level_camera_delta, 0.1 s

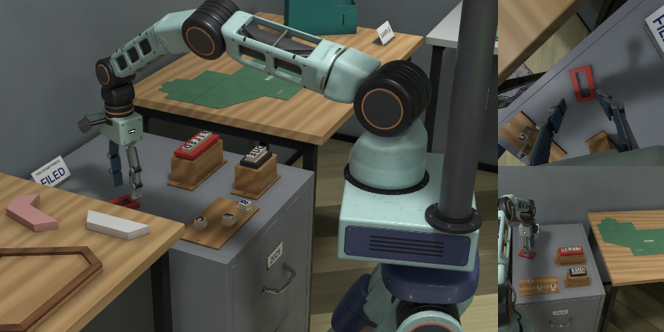R -283 921 1689, 1 100 0, -63 1 78, 70. Base. Camera 1694, 0 46 89, 100 0 0

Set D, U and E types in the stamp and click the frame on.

R481508495500503501500 B500500500
